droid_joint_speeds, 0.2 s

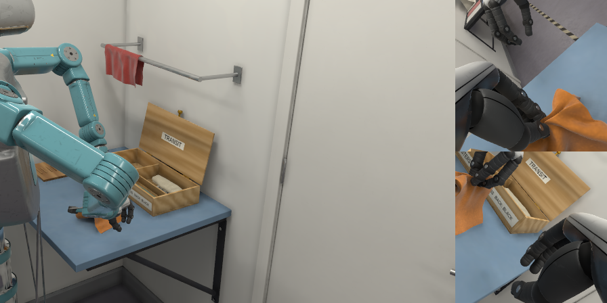R joints 70 48 -125 118 -32 -39 105, 371 -110 903, 25 23 -94, 71 62 34, 21, tips 15 28 124, 21 65 125, 4 65 125. L joints 96 27 -143 105 16 -5 65, 375 91 902, 0 0 -100, -25 97 0, 0, tips 17 -35 124, 22 -49 125, 5 -48 125. Torso joints 424. Base. Camera -52 -1382 1675, 49 80 -36, 87 -49 9

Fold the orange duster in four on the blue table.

[0.00, 0.00, 0.00, 0.00, 0.00, 0.00, 0.00, 0.78, 0.000, 0.000, 0.000, 0.000, 0.000, 0.000, 0.000, 0.000, 0.000, 0.22, 0.00, -0.07, 0.15, 0.09, 0.01, 0.03, 1.00, 0.000, 0.000, 0.000, 0.000, 0.000, 0.000, 0.000, 0.000, 0.000, 0.000, 0.000, 0.000, 0.00]
